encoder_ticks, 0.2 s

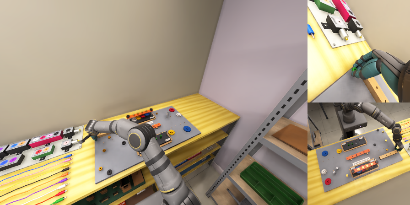R joints -9 51 35 68 -53 38 40, 599 297 27, 0 0 -100, 95 32 0, 7, tips 12 27 105, 20 49 106, 5 46 106. Torso joints 507. Base. Camera 20 122 624, 76 -35 -55, -42 -91 0
1945,2628,2447,2819,1448,2479,2504,7,12,27,105,20,49,106,5,46,106,507,0,0,2048

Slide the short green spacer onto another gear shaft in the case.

1945,2627,2446,2821,1447,2479,2506,0,13,38,102,19,45,104,5,45,103,507,0,0,2048
